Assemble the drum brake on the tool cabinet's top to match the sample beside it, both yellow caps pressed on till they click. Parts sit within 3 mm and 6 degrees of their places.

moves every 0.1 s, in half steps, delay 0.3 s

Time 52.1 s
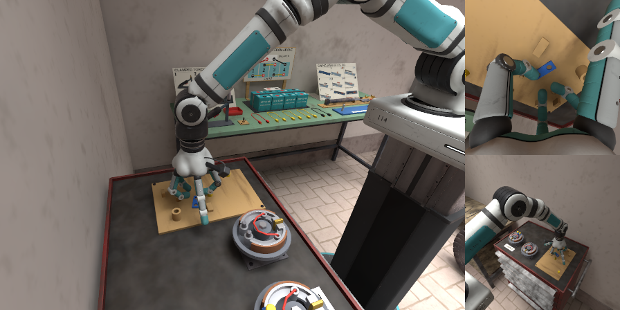C532 R482610379500600500400500498029t500477633i612464630m513518633r487519633l391465633e559482390

R502518500
R502520502
R502518502
R502514502
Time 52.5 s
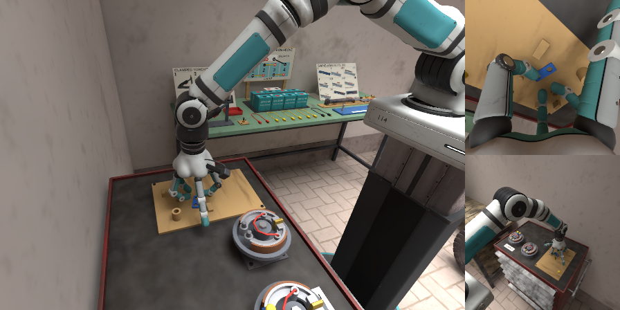C532 R482613379500600500400500498029t500477633i612464630m513518633r487519633l391465633e558484390

R502510500t500502500i501500499m499499500r501499500
Rt500506500m497496500r503496500
hold
Rt500505500i502499498m497496500r503496500
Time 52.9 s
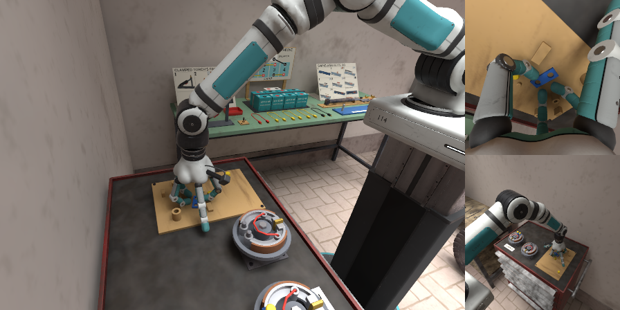C532 R482617379500600500400500498029t500477633i612464630m513518633r487519633l391465633e557486390

Rt500505500m497496500r503496500
Rt500501499m500499499r500499499
Rt500502498i501500499m499498498r501498498l498499498
Rt500504496i497501503m498496496r502496496l501500501
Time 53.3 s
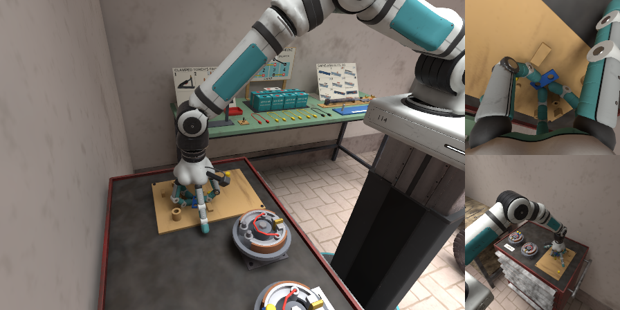C532 R482617378500600500400500498020t500483633i611464631m511515633r489515633l391465633e557486390

Ri493502506l504501504
Ri492502506l506502505
Ri493502506r501496498l506502505
Ri494502504l506502505
